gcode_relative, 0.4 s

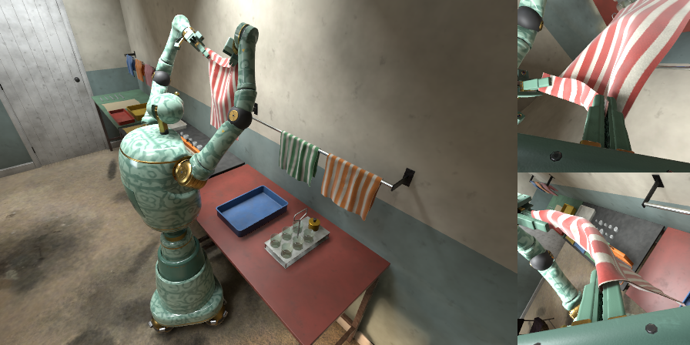R 367 -84 858, 22 79 -57, 69 -54 -49, 2. L 369 138 858, 21 -79 -58, 69 54 -49, 2. Base. Camera -309 -1099 1084, 53 64 -55, 78 -63 2

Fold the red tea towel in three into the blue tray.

T1 G91 G1 X0.0 Y0.0 Z0.0 A0.0 B0.0 C0.0 S0.0
T2 G91 G1 X0.0 Y0.0 Z0.0 A0.0 B0.0 C0.0 S0.0
